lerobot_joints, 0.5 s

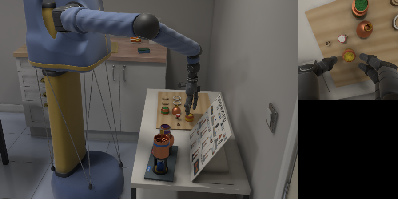R joints 98 23 -120 96 -63 4 77, 771 -83 85, -1 -1 -100, 7 100 -1, 63, tips 0 -44 176, 15 42 178, -15 42 178. Torso joints 783. Base. Camera 1087 -1845 994, -28 86 -43, 95 32 2
{"j1.pos": 97.6, "j2.pos": 22.7, "j3.pos": -120.0, "j4.pos": 96.3, "j5.pos": -62.9, "j6.pos": 4.0, "j7.pos": 76.6, "grip.pos": 41, "thumb_x.pos": 0.0, "thumb_y.pos": -43.5, "thumb_z.pos": 176.4, "index_x.pos": 15.2, "index_y.pos": 41.8, "index_z.pos": 178.3, "middle_x.pos": -15.2, "middle_y.pos": 41.9, "middle_z.pos": 177.9, "t1.pos": 783.3, "forward.pos": 0.0, "left.pos": 0.0, "turn_left.pos": 0.0}

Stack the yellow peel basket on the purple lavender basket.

{"j1.pos": 97.1, "j2.pos": 22.9, "j3.pos": -119.9, "j4.pos": 96.2, "j5.pos": -62.3, "j6.pos": 3.4, "j7.pos": 76.3, "grip.pos": 42, "thumb_x.pos": 0.0, "thumb_y.pos": -43.8, "thumb_z.pos": 176.5, "index_x.pos": 15.2, "index_y.pos": 42.5, "index_z.pos": 178.4, "middle_x.pos": -15.2, "middle_y.pos": 42.2, "middle_z.pos": 178.0, "t1.pos": 783.4, "forward.pos": 0.0, "left.pos": 0.1, "turn_left.pos": 0.0}
